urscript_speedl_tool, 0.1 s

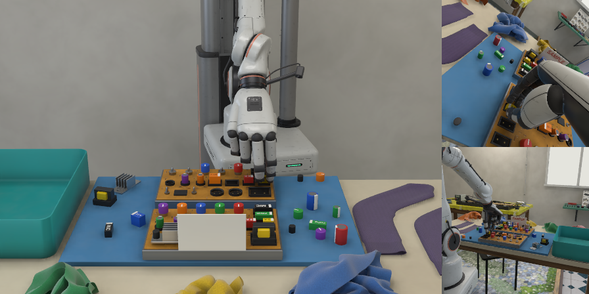R 94 618 1384, 4 100 4, -4 4 -100, 7, tips 21 51 176, 33 80 178, 9 80 177, -14 61 79, -31 60 72. Base. Camera 684, 0 37 93, 100 1 0

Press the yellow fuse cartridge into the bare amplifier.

speedl(in_tool([-0.002, -0.005, 0.050, 0.00, 0.00, 0.00]), a=5)
rq_move(255)
set_thumb([0.005, 0.049, -0.024])
set_index([-0.002, -0.023, -0.014])
set_middle([0.000, -0.020, -0.012])
set_ring([0.000, 0.000, 0.000])
set_little([0.000, 0.000, 0.000])
set_base([0.000, 0.000, 0.00])
